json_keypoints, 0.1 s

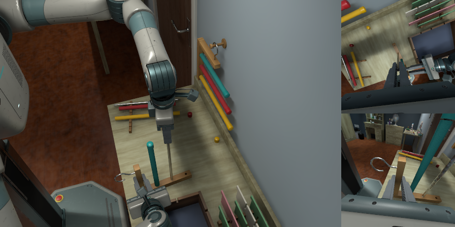R 410 -193 113, -9 89 -45, 99 10 0, 19. L 529 -177 291, 0 0 -100, -21 -98 0, 9. Base. Camera 428 -739 1029, 14 66 -74, 96 -27 -6
{"right": {"points": [420.7, -300.2, 166.6, 390.2, -195.4, 112.8, 429.3, -191.4, 112.8]}, "left": {"points": [528.1, -177.8, 411.3, 525.8, -191.5, 291.2, 531.7, -163.5, 291.3]}, "base": [0.0, 0.0, 0.000]}

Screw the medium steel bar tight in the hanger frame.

{"right": {"points": [420.7, -300.1, 165.8, 399.8, -194.4, 112.0, 419.7, -192.4, 112.0]}, "left": {"points": [528.3, -177.6, 410.4, 521.6, -184.3, 290.4, 536.2, -170.7, 290.5]}, "base": [-0.1, -0.1, 0.000]}
